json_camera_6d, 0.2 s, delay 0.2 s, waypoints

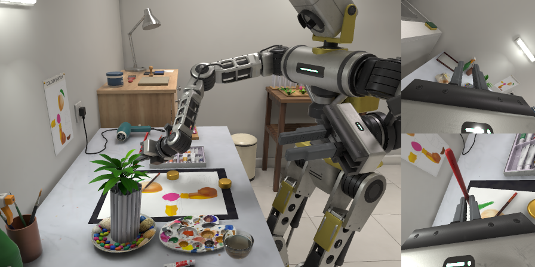R -218 88 1147, -72 29 63, 69 26 67, 8. L 140 20 498, -99 14 -9, -16 -74 66, 22. Base. Camera 572, 0 -94 -34
{"right": {"position": [-0.218, 0.088, 1.147], "rotation": [-0.035, -0.921, 0.389, 0.692, 0.259, 0.674], "gripper": 0.008}, "left": {"position": [0.140, 0.020, 0.498], "rotation": [-0.021, -0.663, -0.748, -0.164, -0.736, 0.657], "gripper": 0.022}, "base": [0.000, 0.000, 0.000]}

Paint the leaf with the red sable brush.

{"right": {"position": [-0.208, 0.082, 1.134], "rotation": [-0.029, -0.919, 0.392, 0.690, 0.265, 0.674], "gripper": 0.000}, "left": {"position": [0.140, 0.020, 0.498], "rotation": [-0.021, -0.659, -0.752, -0.159, -0.741, 0.653], "gripper": 0.022}, "base": [0.000, 0.000, 0.000]}
